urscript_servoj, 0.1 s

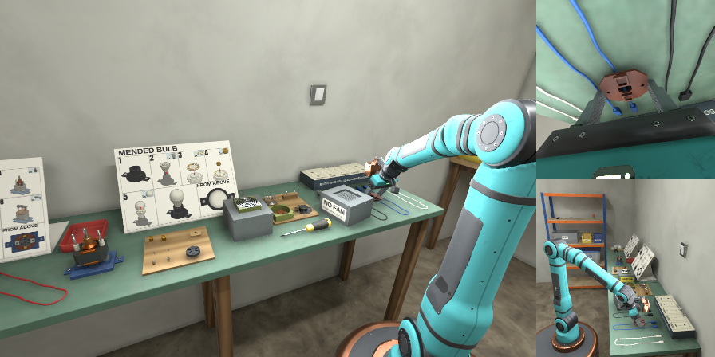R joints 52 -5 123 17 41 -37, 459 -434 20, 39 -18 -90, 43 90 0, 73. Camera 63 644 521, 66 -65 -39, -69 -72 2
servoj([0.9004, -0.0905, 2.1403, 0.2982, 0.7083, -0.6407])
rq_move(85)

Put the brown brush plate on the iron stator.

servoj([0.9000, -0.0982, 2.1308, 0.2917, 0.7249, -0.6321])
rq_move(108)
